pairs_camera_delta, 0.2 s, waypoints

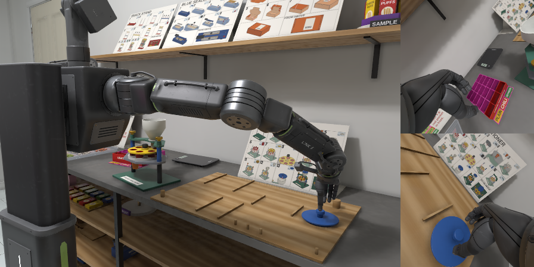R 371 214 905, -1 99 16, 41 -15 90, 56, tips 13 5 105, 18 73 105, 3 74 105, -11 74 102, -23 76 91. L -446 -159 1476, -1 99 16, -81 8 -58, 32, tips 12 -17 105, 20 -62 106, 5 -61 105, -8 -34 55, -18 -33 50. Base. Camera 420, 1 -99 -16

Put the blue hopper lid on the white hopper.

R: position x=+0 y=+25 z=+5 grip=-13 thumb thumb_x=+0 thumb_y=+6 thumb_z=+0 index index_x=+0 index_y=-9 index_z=+0 middle middle_x=+0 middle_y=-9 middle_z=+0 ring ring_x=+0 ring_y=-9 ring_z=+0 little little_x=+0 little_y=-9 little_z=+0 | L: rotation rx=+0.0 ry=+0.0 rz=-0.1 grip=-1 thumb thumb_x=+0 thumb_y=+0 thumb_z=+0 middle middle_x=+0 middle_y=+0 middle_z=+0 ring ring_x=+0 ring_y=+0 ring_z=+0 little little_x=+0 little_y=+0 little_z=+0 | base forward=+1 left=+0 turn_left=+0.0
